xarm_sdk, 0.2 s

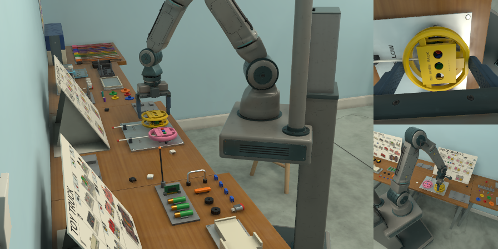R 463 14 60, 0 0 -100, -86 -52 0, 103. Base. Camera -95 1601 674, 24 -90 -37, -97 -25 -3
arm.set_servo_cartesian([463.3, 14.3, 60.3, -179.8, 0.1, -58.8])
arm.set_gripper_position(792)
base.move(0.0, 0.0, 0.0)

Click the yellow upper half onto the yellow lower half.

arm.set_servo_cartesian([463.2, 13.4, 57.3, -180.0, -0.1, -59.3])
arm.set_gripper_position(717)
